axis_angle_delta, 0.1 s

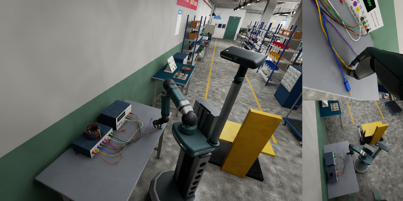R 124 -396 23, -28 -16 -95, 55 -84 -2, 0, tips 15 37 124, 17 57 125, 6 44 68. Base. Camera 698 741 1108, -33 -79 -51, -94 34 8

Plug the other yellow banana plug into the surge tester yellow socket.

position: 0.8 0.4 2.2; rotation: 0.02 -0.02 1.00 1.0; thumb: 0.1 0.8 -0.2; index: 0.0 -0.8 -0.3; middle: 0.0 0.0 -0.3
base: 0.0 0.0 0.0
